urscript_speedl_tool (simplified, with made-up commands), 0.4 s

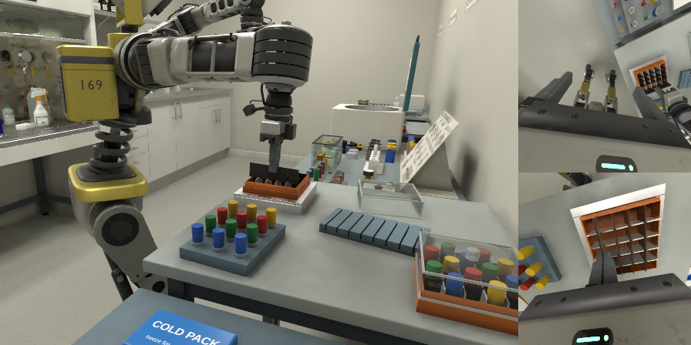R 43 240 872, -4 100 2, 35 0 94, 1. L -25 11 1163, 0 100 0, 51 0 -86, 110. Base. Camera 337, 1 28 96, 100 -3 0

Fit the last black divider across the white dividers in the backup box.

right: speedl(in_tool([-0.005, 0.000, 0.013, 0.00, -0.03, 0.00]), a=5)
right: rq_move(255)
left: speedl(in_tool([0.000, 0.000, 0.000, 0.00, 0.00, 0.00]), a=5)
left: rq_move(0)
set_base([0.000, 0.000, 0.000])
